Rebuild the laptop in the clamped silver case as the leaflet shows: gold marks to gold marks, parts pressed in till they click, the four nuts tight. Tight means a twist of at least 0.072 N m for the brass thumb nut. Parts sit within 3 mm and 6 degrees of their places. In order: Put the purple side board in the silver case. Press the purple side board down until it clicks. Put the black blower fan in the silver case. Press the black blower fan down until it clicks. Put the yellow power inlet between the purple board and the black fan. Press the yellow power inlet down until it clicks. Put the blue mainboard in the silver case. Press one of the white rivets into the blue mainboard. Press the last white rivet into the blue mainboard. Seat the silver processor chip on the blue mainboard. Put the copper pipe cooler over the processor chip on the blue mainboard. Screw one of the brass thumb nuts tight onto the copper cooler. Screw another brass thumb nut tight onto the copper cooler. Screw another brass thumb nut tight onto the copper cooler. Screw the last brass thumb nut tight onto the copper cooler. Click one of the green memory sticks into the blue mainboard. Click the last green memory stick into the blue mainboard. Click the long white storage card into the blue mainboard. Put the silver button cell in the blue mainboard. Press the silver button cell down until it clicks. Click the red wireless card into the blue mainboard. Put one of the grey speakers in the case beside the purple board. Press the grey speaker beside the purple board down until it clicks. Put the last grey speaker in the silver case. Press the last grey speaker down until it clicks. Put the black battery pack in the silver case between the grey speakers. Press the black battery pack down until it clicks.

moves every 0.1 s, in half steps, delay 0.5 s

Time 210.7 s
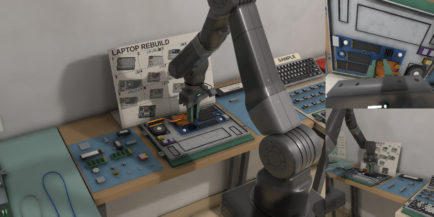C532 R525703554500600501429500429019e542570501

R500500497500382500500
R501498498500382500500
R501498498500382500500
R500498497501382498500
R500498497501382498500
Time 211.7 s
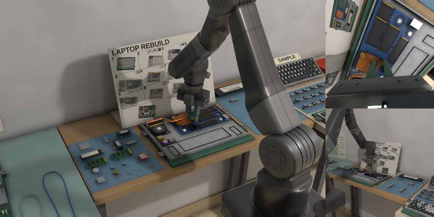C532 R524703554500600501591501458019e542570501

R501498498500382500500
R501498498500382500500
R501500498501382498500
R503500500501382498500
R504498498500382500500
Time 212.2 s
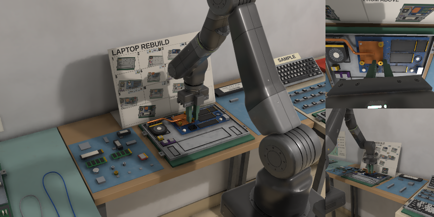C532 R524703554500600501578499563019e542570500

R503498500500382500500
R503498500501382498500
R503500500501382498500
R501500498500382500500
R500498500500382500500
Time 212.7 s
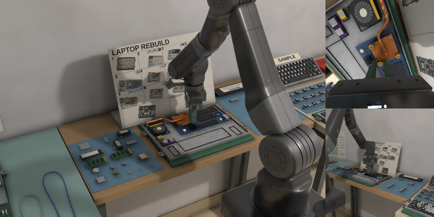C532 R525703554500600501478499598019e542570500

R500498500500388500481
R502498501500418500500
R503500500500460500500
R501498498500526500500
R500498497500582500500
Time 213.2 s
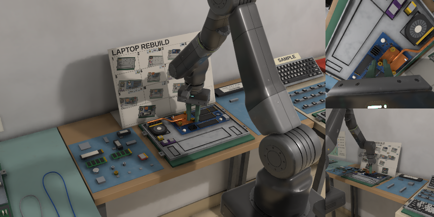C532 R525703554500600501403500523019e542570501

R501498498502608501500
R502498497502612501500
R501498496500612500500
R501498496499612502500
R501498496499612502500
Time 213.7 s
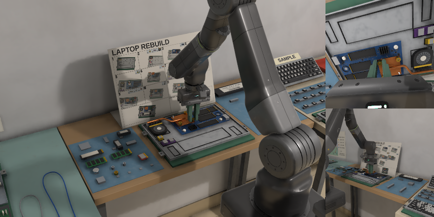C532 R525703554500600500406500467013e542570501

R501498496499612502500
R501498496499612502500
R499498494499612502500
R499498494499612502500
R498498496499612502500
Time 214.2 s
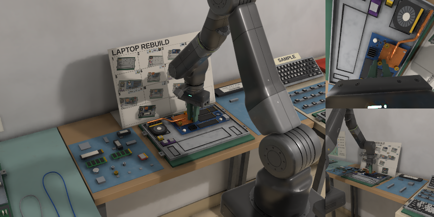C532 R525703554500600501428499570012e542570500

R498498496499612502500
R498498496499612502500
R498498496499612502500
R497498498499612502500
R497498498499610502500
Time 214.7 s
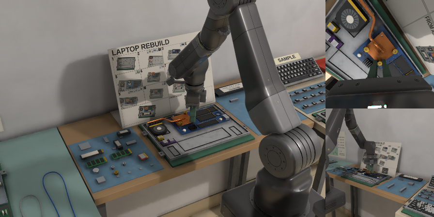C532 R525703554500600501525499597012e542570500

R497498498500610503500
R497498498500612503500
R497498498500612503500
R498498499500612503500
R497498500500612503500
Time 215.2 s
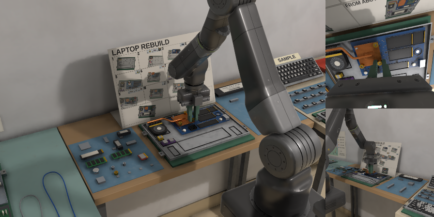C532 R525703554501600501597499525012e542570501

R497498500500612503500
R497498500500612503500
R498498499500612503500
R500498500502612501500
R500498500502612501500
